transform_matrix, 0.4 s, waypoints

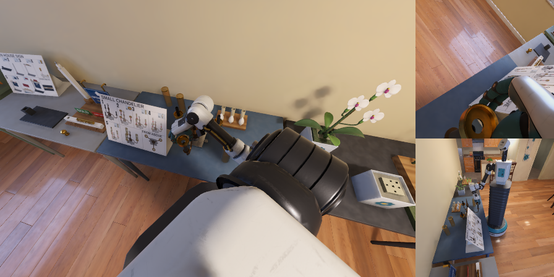R 388 -222 960, 0 0 -100, 60 80 0, 53, tips 15 12 125, 24 80 125, 6 80 125, -10 42 56, -22 42 51. Base. Head -44 57. Camera 40 -53 1547, 39 -38 -84, -70 -72 0
matrix: -0.796 0.605 0.000 0.388 0.605 0.796 0.004 -0.222 0.003 0.003 -1.000 0.960; gripper: 0.053; thumb: 0.015 0.012 0.125; index: 0.024 0.080 0.125; middle: 0.006 0.080 0.125; ring: -0.010 0.042 0.056; little: -0.022 0.042 0.051
base: 0.000 0.000 0.000
head: -0.773 1.000

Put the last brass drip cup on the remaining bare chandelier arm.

matrix: -0.796 0.605 0.000 0.387 0.605 0.796 0.002 -0.223 0.001 0.001 -1.000 0.902; gripper: 0.039; thumb: 0.016 0.027 0.122; index: 0.023 0.074 0.125; middle: 0.006 0.072 0.123; ring: -0.010 0.043 0.056
